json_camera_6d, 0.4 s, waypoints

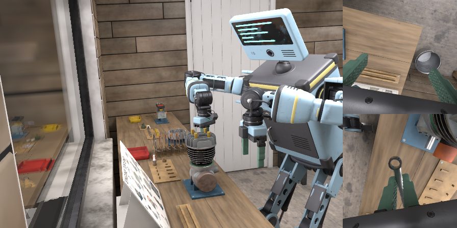R 168 126 1559, 6 97 22, -74 19 -65, 12. L 282 150 1089, 5 97 24, 19 22 -96, 110. Base. Camera 672, -6 -97 -23
{"right": {"position": [0.168, 0.126, 1.559], "rotation": [0.675, 0.127, -0.727, -0.736, 0.190, -0.650], "gripper": 0.012}, "left": {"position": [0.282, 0.150, 1.089], "rotation": [0.981, -0.092, 0.173, 0.190, 0.222, -0.956], "gripper": 0.110}, "base": [0.000, 0.000, 0.000]}

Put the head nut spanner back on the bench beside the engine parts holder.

{"right": {"position": [0.087, 0.217, 1.644], "rotation": [0.320, 0.200, -0.926, -0.946, 0.119, -0.301], "gripper": 0.000}, "left": {"position": [0.283, 0.150, 1.089], "rotation": [0.981, -0.093, 0.173, 0.190, 0.222, -0.956], "gripper": 0.110}, "base": [0.000, 0.000, 0.000]}
